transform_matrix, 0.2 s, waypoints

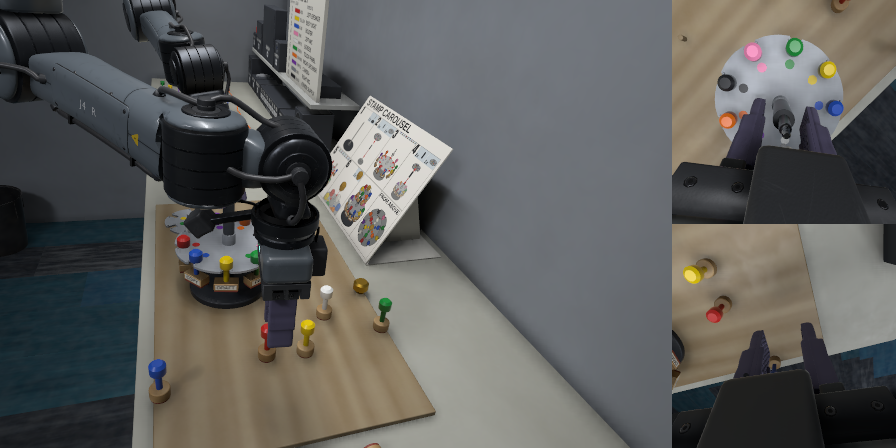R 304 -442 170, 0 0 -100, 0 -100 0, 34. L 246 -145 191, 22 -26 -94, -76 -64 0, 36. Base. Camera 246 -852 537, 23 85 -48, 97 -20 11
right matrix: 1.000 0.002 0.001 0.304 0.002 -1.000 0.000 -0.442 0.001 0.000 -1.000 0.170; gripper: 0.034
left matrix: 0.605 -0.764 0.223 0.246 -0.718 -0.645 -0.263 -0.145 0.344 -0.001 -0.939 0.191; gripper: 0.036
base: 0.000 0.000 0.000

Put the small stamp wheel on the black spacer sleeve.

left matrix: 0.605 -0.764 0.223 0.246 -0.718 -0.645 -0.263 -0.144 0.345 -0.001 -0.939 0.226
